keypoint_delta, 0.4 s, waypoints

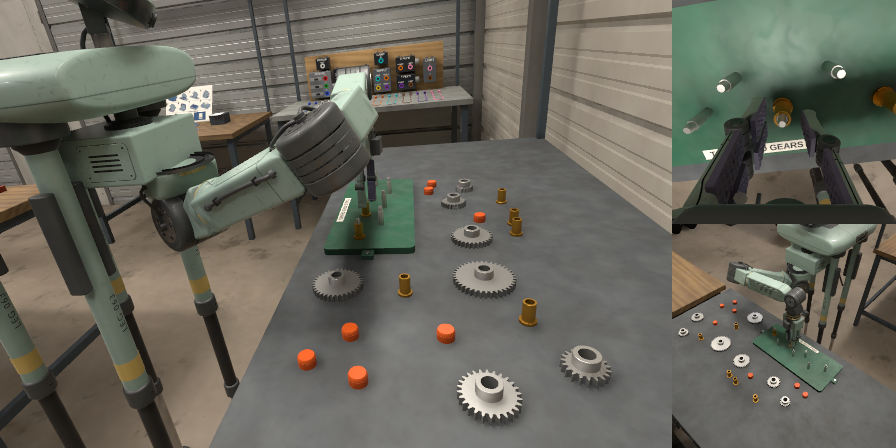R 29 324 864, 0 100 0, -30 0 -95, 34. Base. Camera 387, -5 41 91, 99 11 0

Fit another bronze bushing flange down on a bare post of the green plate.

R510473430 B500500500
